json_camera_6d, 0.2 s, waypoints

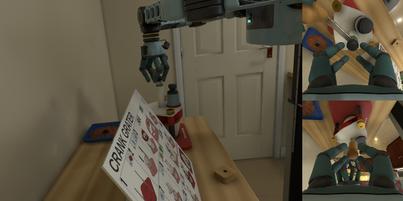R 21 -132 981, 13 95 -28, 99 -12 4, 23, tips 18 -20 131, 19 20 131, -19 20 131, -19 -21 131. L 15 -83 870, 10 96 27, 69 12 -71, 34, tips 18 24 131, 19 -26 131, -19 -17 129, -19 17 129. Base. Camera 414, -10 -96 -27
{"right": {"position": [0.021, -0.132, 0.981], "rotation": [-0.001, 0.281, 0.960, 0.992, -0.121, 0.036], "gripper": 0.023, "thumb": [0.018, -0.020, 0.131], "index": [0.019, 0.020, 0.131], "middle": [-0.019, 0.020, 0.131], "ring": [-0.019, -0.021, 0.131]}, "left": {"position": [0.015, -0.083, 0.870], "rotation": [0.713, -0.257, 0.652, 0.693, 0.124, -0.710], "gripper": 0.034, "thumb": [0.018, 0.024, 0.131], "index": [0.019, -0.026, 0.131], "middle": [-0.019, -0.017, 0.129], "ring": [-0.019, 0.017, 0.129]}, "base": [0.000, 0.000, 0.000]}

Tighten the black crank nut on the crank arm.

{"right": {"position": [0.021, -0.131, 0.980], "rotation": [-0.007, 0.285, 0.959, 0.993, -0.111, 0.041], "gripper": 0.023, "thumb": [0.018, -0.020, 0.131], "index": [0.019, 0.020, 0.131], "middle": [-0.019, 0.020, 0.131], "ring": [-0.019, -0.021, 0.131]}, "left": {"position": [0.025, -0.083, 0.865], "rotation": [0.204, -0.283, 0.937, 0.973, -0.045, -0.225], "gripper": 0.032, "thumb": [0.018, 0.024, 0.131], "index": [0.019, -0.023, 0.131], "middle": [-0.019, -0.023, 0.131], "ring": [-0.019, 0.024, 0.131]}, "base": [0.000, 0.000, 0.001]}
